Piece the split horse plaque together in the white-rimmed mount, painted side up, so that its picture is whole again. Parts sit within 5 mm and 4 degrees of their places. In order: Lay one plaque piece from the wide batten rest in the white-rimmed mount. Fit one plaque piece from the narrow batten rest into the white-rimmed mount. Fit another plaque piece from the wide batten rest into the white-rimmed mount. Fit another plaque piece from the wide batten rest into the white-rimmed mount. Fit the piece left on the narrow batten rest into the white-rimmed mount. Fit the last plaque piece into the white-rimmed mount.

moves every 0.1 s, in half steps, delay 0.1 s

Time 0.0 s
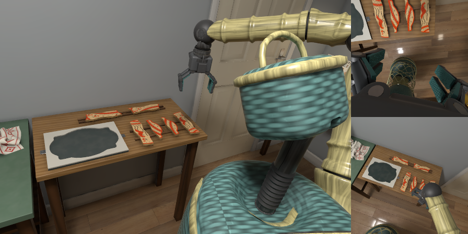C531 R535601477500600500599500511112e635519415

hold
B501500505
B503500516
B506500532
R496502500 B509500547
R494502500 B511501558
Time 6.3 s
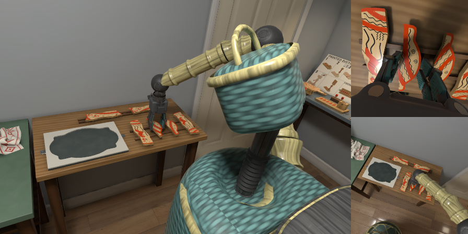C531 R498670508500600500593500537051e593545478

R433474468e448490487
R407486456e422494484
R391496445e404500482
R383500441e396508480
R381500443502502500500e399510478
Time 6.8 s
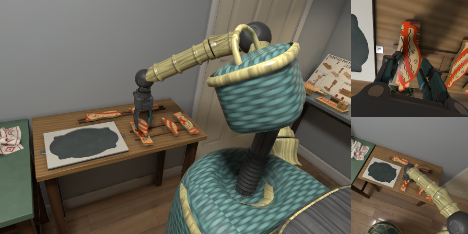C531 R478664499501600500593499537051e577543475

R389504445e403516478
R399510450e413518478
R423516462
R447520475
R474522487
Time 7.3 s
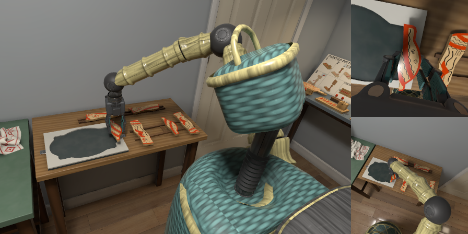C531 R450666485502600501593498536051e551547469

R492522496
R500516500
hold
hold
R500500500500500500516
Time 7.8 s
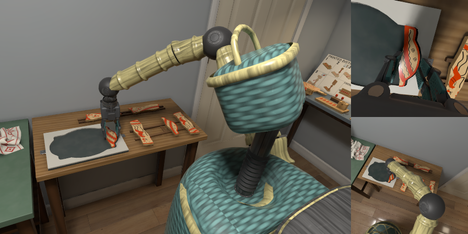C531 R446671484501600500593499536047e547550468

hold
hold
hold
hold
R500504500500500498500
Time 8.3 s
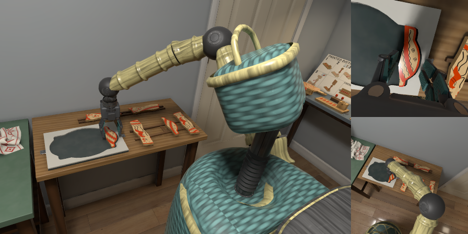C531 R446671484501600500593499536063e547550468

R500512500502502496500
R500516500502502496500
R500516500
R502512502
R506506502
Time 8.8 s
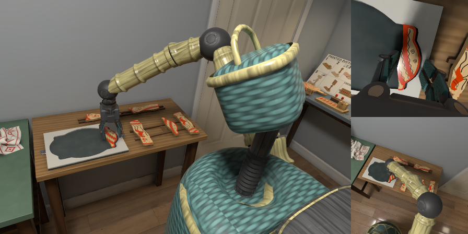C531 R446674484503600501594496535063e544551468

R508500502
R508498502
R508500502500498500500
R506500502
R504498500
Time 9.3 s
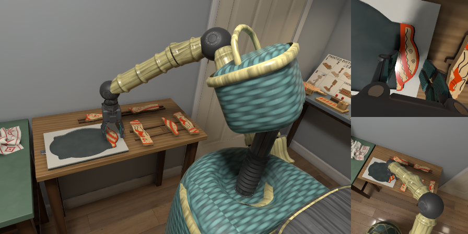C531 R448675485503600501593497536063e545550468

hold
R498498500
R494498498
hold
hold
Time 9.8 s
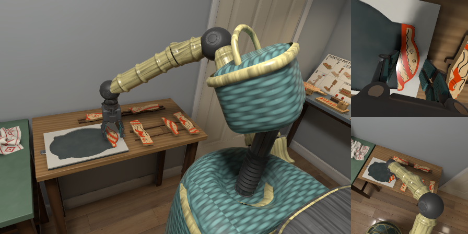C531 R448674484503600501593497536063e545550468

hold
R498500500
hold
R500492498
R502482498
R502468504500502500500e514490500
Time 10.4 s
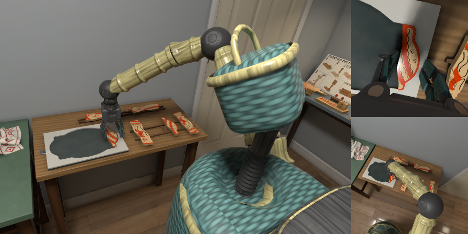C531 R448673484503600501593496536063e545550468

R504458510500506500500e518488500
R511460530500516500500
R521468553500530500497
R528480575500544502500
R538492595500556502500e524502515
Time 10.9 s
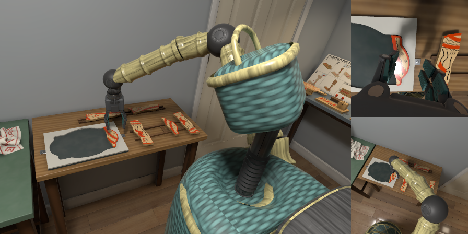C531 R450664491503600501597497523061e550547467

R543498607500562502500e524510521
R543500611500564502500e518510518
R541498609502564502500e512512516
R543498609502564502500e510514516
R543502609502564502500e506518518
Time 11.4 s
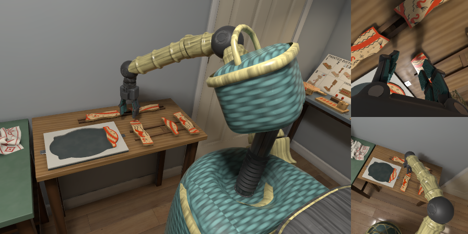C531 R463663522501600499592498460060e556549472

R543504609502564502500e500522520
R540508601502560500500e496526520
R534514589502552500500
R526518569502540500500
R517516544502526500500
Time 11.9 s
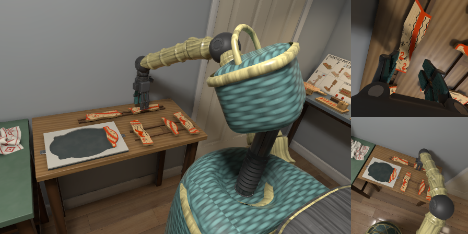C531 R474666550500600499557499418060e556556478

R507512522502512500500
R502510506502504500500
hold
R500502498
hold
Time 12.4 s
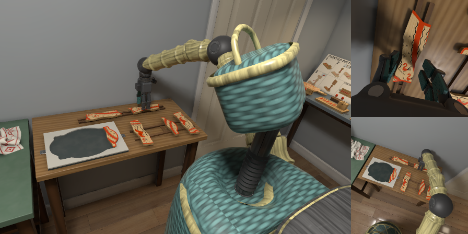C531 R476669554500600500549500413060e555559480

hold
R500502500
R500512502
R500524506
R500526504
R498518502502500500500
